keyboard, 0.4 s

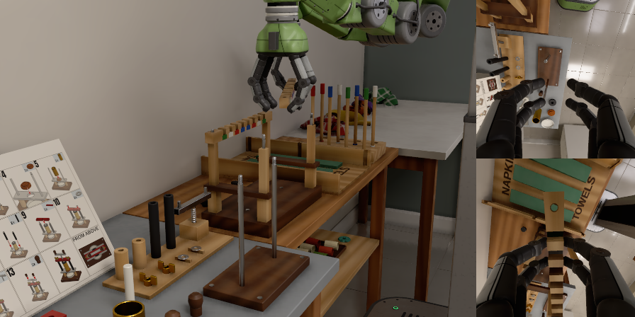R 147 230 1644, 2 100 2, 99 -2 -16, 17, tips 19 -16 146, 18 17 146, -18 17 146, -18 -17 146. L 80 184 1064, 0 100 -1, 91 -1 -42, 34, tips 18 25 146, 18 -25 146, -18 -25 146, -18 25 146. Base. Camera 1301, 0 26 96, 100 2 0

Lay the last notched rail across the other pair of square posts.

R> a7 f13 s92 e13 j1 x15
